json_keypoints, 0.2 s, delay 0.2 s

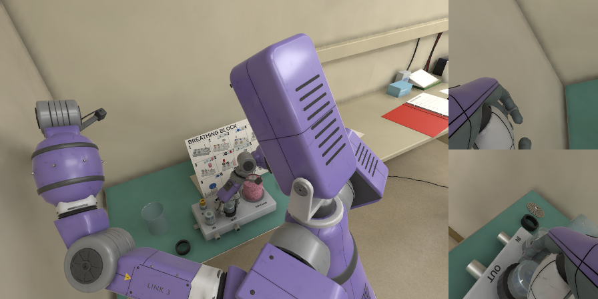R 367 -182 76, -1 -2 -100, 42 91 -2, 51, tips 15 14 124, 24 81 125, 7 80 125, -10 41 58. L 598 176 485, 0 -1 -100, -100 1 0, 12, tips 17 -28 106, 17 -66 108, 6 -43 74, -10 -41 66. Base. Camera -41 357 910, 48 -63 -61, -82 -56 -7
{"right": {"points": [367.5, -179.8, 195.9, 351.7, -214.9, 76.8, 381.4, -149.9, 75.1], "thumb": [15.2, 14.0, 124.4], "index": [23.9, 80.7, 125.1], "middle": [6.5, 80.3, 125.1], "ring": [-9.9, 41.4, 58.3]}, "left": {"points": [597.7, 176.2, 605.1, 581.9, 175.7, 485.0, 614.2, 175.4, 485.1], "thumb": [17.4, -27.5, 106.1], "index": [17.2, -66.5, 108.2], "middle": [6.4, -43.2, 74.1], "ring": [-10.0, -40.5, 65.6]}, "base": [0.0, 0.0, 0.000]}

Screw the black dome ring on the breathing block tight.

{"right": {"points": [368.1, -179.2, 195.2, 339.5, -189.8, 75.7, 393.0, -170.6, 74.7], "thumb": [16.2, 27.1, 123.2], "index": [23.1, 74.0, 124.4], "middle": [6.3, 73.0, 124.2], "ring": [-9.9, 42.6, 55.8]}, "left": {"points": [597.7, 175.9, 604.9, 582.1, 175.5, 484.9, 614.4, 175.3, 485.0], "thumb": [17.1, -27.0, 106.5], "index": [17.7, -65.8, 108.1], "middle": [6.4, -43.3, 74.3], "ring": [-10.0, -40.4, 65.1]}, "base": [0.1, -0.2, 0.000]}
